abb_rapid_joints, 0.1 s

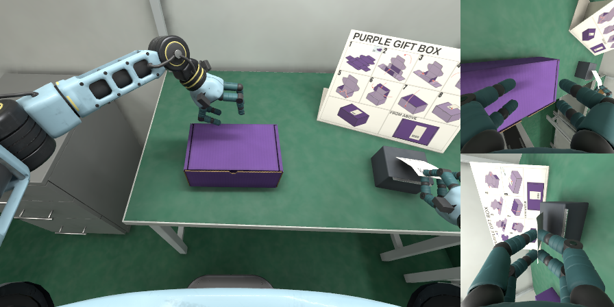R joints 5 114 -73 126 123 51 158, 372 -500 149, 88 -19 -43, -42 9 -90, 0, tips 19 -6 131, 19 6 130, -19 6 130, -19 -5 130. L joints 73 26 -78 76 -81 64 -49, 548 -1 184, 1 -58 -82, -3 -82 57, 60, tips 19 38 120, 19 -38 120, -19 -38 120, -19 38 120. Torso joints 754. Base. Head 0 57. Camera 123 -2 641, 54 0 -84, 0 -100 0
T_ROB_R: MoveAbsJ [5.1,113.6,-72.7,125.8,123.0,50.6,158.1], vmax, fine, tool0;
T_ROB_R: g_MoveTo 0.0;
T_ROB_R: Set_thumb [18.6,-5.6,130.6];
T_ROB_R: Set_index [18.6,5.7,130.5];
T_ROB_R: Set_middle [-18.6,6.3,130.0];
T_ROB_R: Set_ring [-18.6,-5.2,130.5];
T_ROB_L: MoveAbsJ [73.0,26.5,-78.3,75.7,-81.0,64.1,-49.4], vmax, fine, tool0;
T_ROB_L: g_MoveTo 59.7;
T_ROB_L: Set_thumb [18.5,38.1,120.1];
T_ROB_L: Set_index [18.6,-37.8,120.1];
T_ROB_L: Set_middle [-18.6,-37.8,120.1];
T_ROB_L: Set_ring [-18.6,38.1,120.0];
Set_torso [754.3];
Set_base [0.0,0.0,0.0];
Set_head [0.1,57.1];

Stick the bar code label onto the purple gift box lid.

T_ROB_R: MoveAbsJ [5.3,112.2,-72.3,126.9,123.8,52.5,155.9], vmax, fine, tool0;
T_ROB_R: g_MoveTo 0.3;
T_ROB_R: Set_thumb [18.6,4.2,126.1];
T_ROB_R: Set_index [18.6,-8.7,123.4];
T_ROB_R: Set_middle [-18.6,-6.9,123.5];
T_ROB_R: Set_ring [-18.6,10.9,122.0];
T_ROB_L: MoveAbsJ [73.0,26.5,-78.3,76.0,-81.1,64.0,-49.2], vmax, fine, tool0;
T_ROB_L: g_MoveTo 59.2;
T_ROB_L: Set_thumb [18.5,38.0,119.8];
T_ROB_L: Set_index [18.6,-37.8,119.8];
T_ROB_L: Set_middle [-18.6,-37.9,120.0];
T_ROB_L: Set_ring [-18.6,38.5,119.8];
